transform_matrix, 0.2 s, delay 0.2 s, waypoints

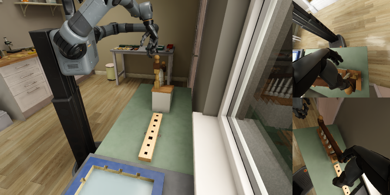R 476 74 500, -44 -15 -88, 88 15 -46, 63, tips 16 7 123, 27 86 125, 6 86 125, -13 40 67. L 567 422 363, 47 9 -88, 82 33 47, 63, tips 17 -7 123, 27 -86 124, 6 -87 124, -13 -40 67. Base. Camera 391 -958 703, 6 86 -50, 100 -8 -2
right matrix: -0.201 0.875 -0.440 0.476 0.977 0.148 -0.154 0.074 -0.070 -0.461 -0.885 0.500; gripper: 0.063; thumb: 0.016 0.007 0.123; index: 0.027 0.086 0.125; middle: 0.006 0.086 0.125; ring: -0.013 0.040 0.067
left matrix: -0.333 0.820 0.465 0.567 0.939 0.332 0.086 0.422 -0.084 0.466 -0.881 0.363; gripper: 0.063; thumb: 0.017 -0.007 0.123; index: 0.027 -0.086 0.124; middle: 0.006 -0.087 0.124; ring: -0.013 -0.040 0.067
base: 0.000 0.000 0.000

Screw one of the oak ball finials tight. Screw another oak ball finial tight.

right matrix: -0.242 0.865 -0.440 0.453 0.968 0.182 -0.174 0.083 -0.071 -0.468 -0.881 0.511; gripper: 0.064; thumb: 0.017 0.007 0.124; index: 0.028 0.087 0.125; ring: -0.013 0.041 0.066
left matrix: -0.333 0.820 0.466 0.568 0.939 0.332 0.087 0.422 -0.083 0.466 -0.881 0.363; thumb: 0.017 -0.006 0.123; middle: 0.006 -0.088 0.124; ring: -0.013 -0.041 0.067
base: 0.000 0.000 0.001
